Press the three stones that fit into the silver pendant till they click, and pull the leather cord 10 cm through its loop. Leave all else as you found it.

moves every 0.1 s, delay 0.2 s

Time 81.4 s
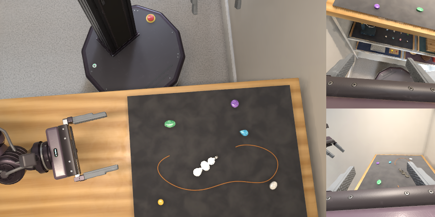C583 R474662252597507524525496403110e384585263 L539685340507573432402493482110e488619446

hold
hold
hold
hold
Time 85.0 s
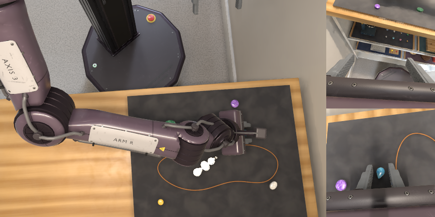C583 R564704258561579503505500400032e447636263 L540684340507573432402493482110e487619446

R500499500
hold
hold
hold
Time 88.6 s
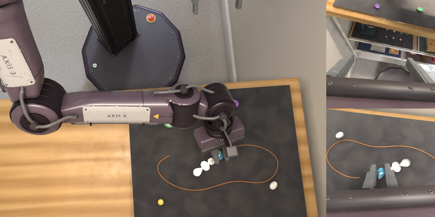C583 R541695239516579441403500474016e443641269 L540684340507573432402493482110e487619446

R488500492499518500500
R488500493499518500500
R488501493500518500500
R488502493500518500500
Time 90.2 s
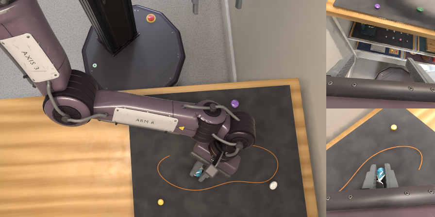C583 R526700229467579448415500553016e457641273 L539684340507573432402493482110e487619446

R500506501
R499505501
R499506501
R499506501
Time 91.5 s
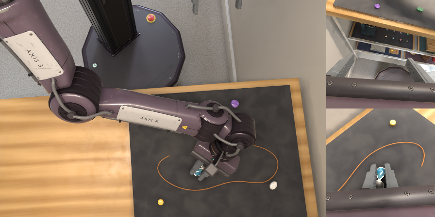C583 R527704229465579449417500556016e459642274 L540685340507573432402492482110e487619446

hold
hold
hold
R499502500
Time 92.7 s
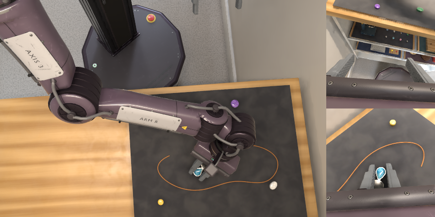C583 R526704229465579449417500556022e459642274 L540684340507573432402493482110e487619446

R499498500500500499477
hold
R499499501500500500500
hold
R499499500
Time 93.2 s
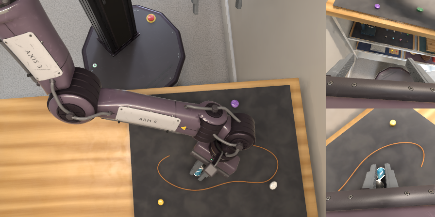C583 R526704229466579449417500556016e458642274 L540684340507573432402493482110e487619446

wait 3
R499501501
R499503501
R499505501
R499506501
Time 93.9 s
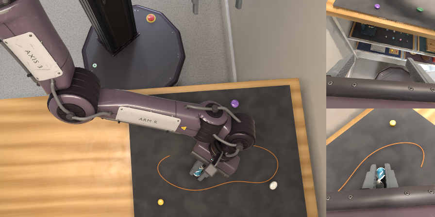C583 R526704229465579449417500556016e459642274 L540684340507573432402493482110e487619446

hold
R499507500501500500500
hold
hold
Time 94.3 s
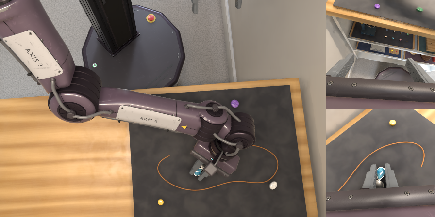C583 R526704229465578449417500556016e459641274 L539684341507573432402493482110e488619446

R499504500
R499501500
R498498500
R498496500
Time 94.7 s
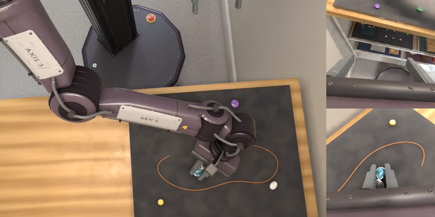C583 R526704229465579449417500556016e459642274 L539685340507573432402493482110e488619446

R498496501
hold
hold
hold
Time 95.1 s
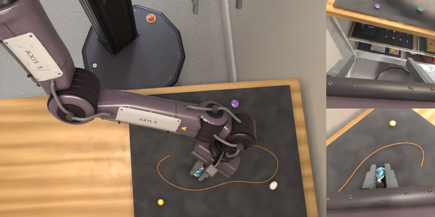C583 R526703229465579449417500556016e458642274 L540684340507573432402493482110e487619446

R500501500
R500503500500500500515
R500502501500500500506
hold
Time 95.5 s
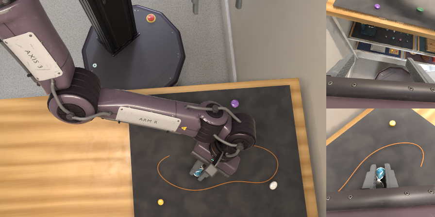C583 R526704229465579449417500556016e459642274 L540684340507573432402493482110e487619446

hold
hold
R499499500
R498498500500500500477
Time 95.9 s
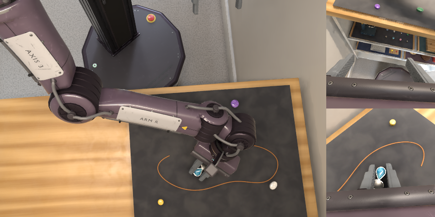C583 R526704229465579449417500556022e459642274 L540684340507573432402493482110e487619446

hold
hold
hold
hold
hold
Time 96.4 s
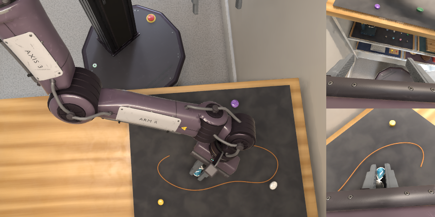C583 R526704229465579449417500556016e459642274 L540684340507573432402493482110e487619446

R500501501
R500502501
R500504500
R499506500
hold
R499506500
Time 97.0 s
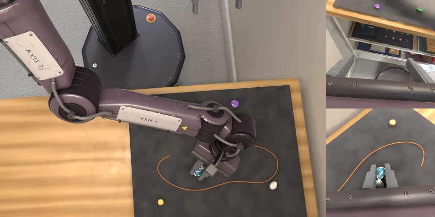C583 R526704229465579449418500557016e459641274 L539684341507573432402493482110e487619446

hold
R499506500500500499500
hold
hold
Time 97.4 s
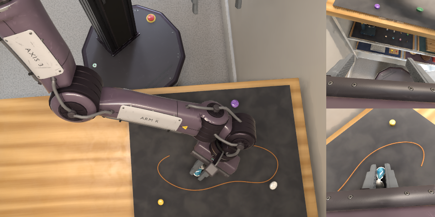C583 R526704229465578449418500557016e460641274 L539684341507573432402493482110e488619446

R499503500
R499501500
R499498500
R499496500
R498496501
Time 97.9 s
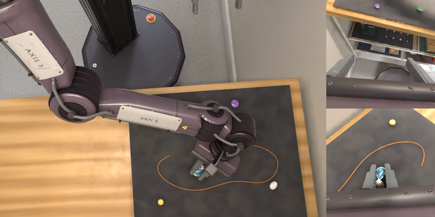C583 R527704229465579449418500557016e459642274 L540685340507573432402493482110e488619446

hold
hold
hold
R500501500
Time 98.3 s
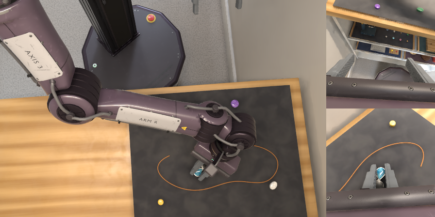C583 R526703229465579449418500557016e458642274 L540684340507573432402493482110e487619446

R500502500500500500514
R499502501500500500506
hold
hold
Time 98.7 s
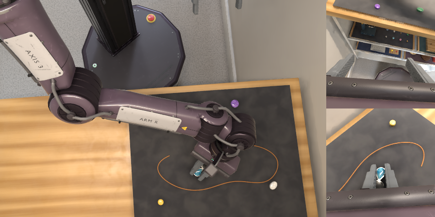C583 R526704229465579449418500557016e459642274 L540684340507573432402493482110e487619446

hold
hold
hold
hold
R499499500
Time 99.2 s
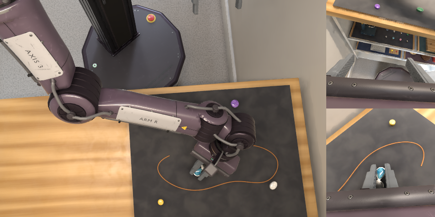C583 R526704229465579449418500557023e459642274 L540684340507573432402493482110e487619446

hold
R499498500500500500477
hold
hold
hold
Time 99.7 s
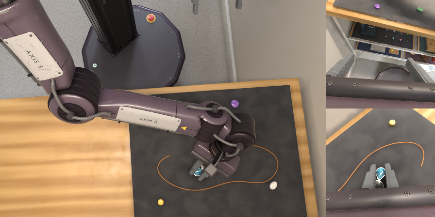C583 R526704229465579449418500557017e459642274 L540684340507573432402493482110e487619446

hold
hold
R500500501
R500500501500500500515
R499500501500500500508
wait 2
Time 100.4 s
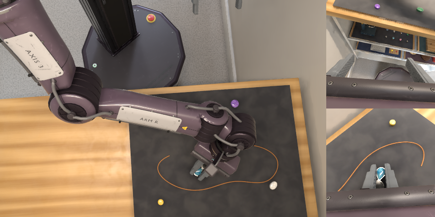C583 R526704229465579449418500557016e459642274 L540684340507573432402493482110e487619446

hold
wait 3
R500499500
R500498501500500500475
hold
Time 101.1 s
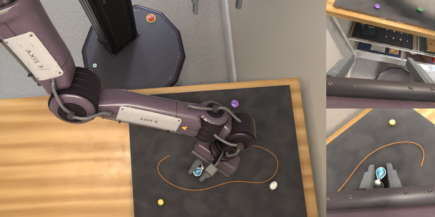C583 R526704229465579449418500557024e459642274 L540684340507573432402493482110e487619446

hold
hold
hold
hold
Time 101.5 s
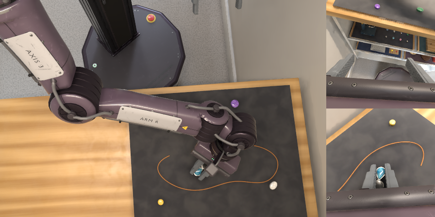C583 R527703229465579449418500557016e459642274 L540684340507573432402493482110e487619446

hold
hold
R499501500
R499502500
R499504500
R499505500
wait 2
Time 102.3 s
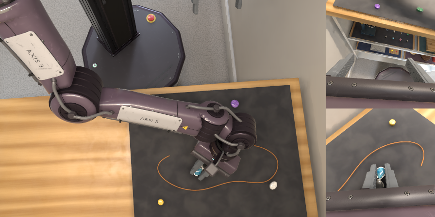C583 R527704229465579449418500557016e460641274 L539684341507573432402493482110e487619446

R499503500
R499500500
R499498500
R499495500
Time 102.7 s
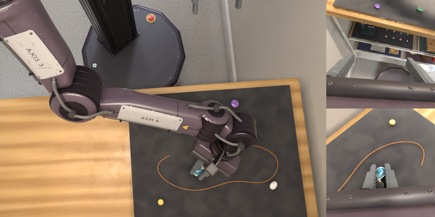C583 R527704229465578449418500557016e460641274 L539685340507573432402492482110e488619446

hold
hold
hold
hold
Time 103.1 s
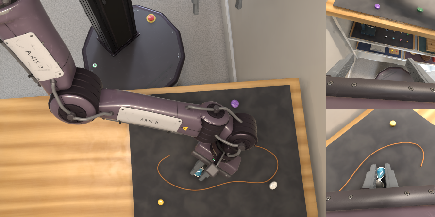C583 R527703229465579449418500557016e459642274 L540684340507573432402493482110e487619446

R500501501
R499503501500500500515
R499502501500500500506
hold
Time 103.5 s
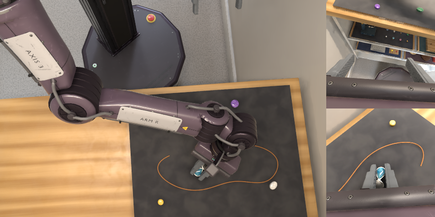C583 R527704229465579449418500557016e459642274 L540684340507573432402493482110e487619446

hold
R499499500
hold
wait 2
R497487499499496500500
